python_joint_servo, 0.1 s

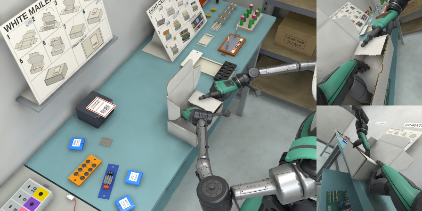R joints 29 60 -44 107 116 -19 -62, 504 -129 852, 34 46 -82, 50 66 57, 0, tips 27 77 83, 21 144 96, 5 40 64, -10 38 59, -21 38 54. L joints 79 42 -85 104 64 -50 19, 506 31 867, 0 -1 -100, -67 74 0, 84, tips 15 2 125, 21 -97 126, 4 -99 125, -12 -98 121, -27 -98 106. Torso joints 245. Base. Camera 143 902 2062, 35 -56 -75, -85 -52 -1
right.servo_j([0.501, 1.050, -0.773, 1.861, 2.019, -0.336, -1.076])
right.gripper.move(0.000)
right.move_thumb(0.027, 0.077, 0.083)
right.move_index(0.021, 0.144, 0.096)
right.move_middle(0.005, 0.040, 0.064)
right.move_ring(-0.010, 0.038, 0.059)
right.move_little(-0.021, 0.038, 0.054)
left.servo_j([1.374, 0.736, -1.488, 1.819, 1.118, -0.874, 0.326])
left.gripper.move(0.084)
left.move_thumb(0.015, 0.002, 0.125)
left.move_index(0.021, -0.097, 0.126)
left.move_middle(0.004, -0.099, 0.125)
left.move_ring(-0.012, -0.098, 0.121)
left.move_little(-0.027, -0.098, 0.106)
torso.move(0.245)
base.move(0.000, 0.000, 0.000)

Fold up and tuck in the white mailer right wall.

right.servo_j([0.509, 1.048, -0.791, 1.851, 2.002, -0.334, -1.062])
right.move_thumb(0.027, 0.076, 0.085)
right.move_index(0.019, 0.141, 0.099)
right.move_ring(-0.010, 0.037, 0.059)
left.servo_j([1.425, 0.727, -1.475, 1.818, 1.175, -0.930, 0.325])
left.gripper.move(0.088)
left.move_thumb(0.015, 0.005, 0.125)
left.move_index(0.021, -0.099, 0.126)
left.move_middle(0.004, -0.099, 0.126)
left.move_ring(-0.012, -0.099, 0.121)
left.move_little(-0.027, -0.099, 0.106)
torso.move(0.247)
